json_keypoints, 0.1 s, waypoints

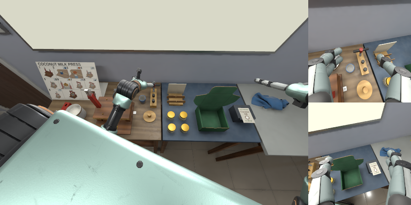R 599 -300 463, 80 14 -58, 17 -98 0, 126, tips 0 -75 146, 12 74 147, -12 74 147. L 535 273 285, 79 8 -61, 11 -99 1, 84, tips 0 51 146, 12 -50 147, -12 -50 147. Base. Camera 116 27 827, 48 21 -85, 41 -91 0
{"right": {"points": [502.3, -317.2, 532.2, 586.0, -228.0, 463.0, 611.3, -371.9, 462.6], "thumb": [0.0, -74.9, 145.6], "index": [11.5, 73.7, 146.7], "middle": [-11.5, 73.7, 146.7]}, "left": {"points": [440.3, 263.4, 358.4, 540.6, 221.2, 285.9, 529.3, 324.1, 284.4], "thumb": [0.0, 51.0, 145.7], "index": [11.5, -49.7, 147.0], "middle": [-11.5, -49.7, 147.0]}, "base": [0.0, 0.0, 0.000]}

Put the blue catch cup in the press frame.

{"right": {"points": [502.3, -317.2, 514.2, 585.9, -228.0, 445.0, 611.4, -371.9, 444.6], "index": [11.5, 73.6, 146.8], "middle": [-11.5, 73.6, 146.8]}, "left": {"points": [440.3, 263.5, 340.3, 540.6, 220.9, 267.9, 529.3, 324.3, 266.4], "thumb": [0.0, 51.1, 145.6], "index": [11.5, -50.1, 147.0], "middle": [-11.5, -50.1, 147.0]}, "base": [-0.2, 0.2, 0.000]}
